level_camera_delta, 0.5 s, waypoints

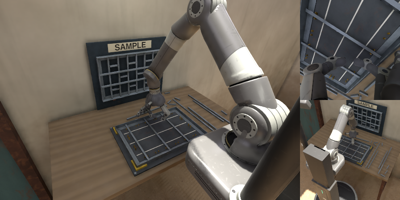R 67 612 767, 15 98 -10, -83 18 53, 19, tips 0 -22 158, 30 124 157, 0 20 160, -30 122 160. Base. Camera 680, 2 53 85, 100 -3 0

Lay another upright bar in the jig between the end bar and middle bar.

R505501527490545489499t500500500i500500500m500500500r500504497 B500500500
